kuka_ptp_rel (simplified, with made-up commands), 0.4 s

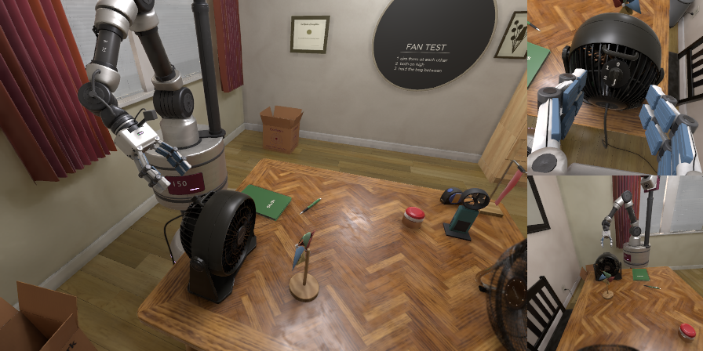R joints 22 12 131 -117 -50 -129, 436 24 1058, 37 59 -72, 85 -53 0, 77. Torso joints 56. Camera 1042 167 1421, -83 14 -54, 18 98 -1

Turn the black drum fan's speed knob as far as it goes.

PTP_REL {A1 3.02, A2 -2.67, A3 -0.50, A4 -3.46, A5 -3.12, A6 2.12}
GRIP(120.0)
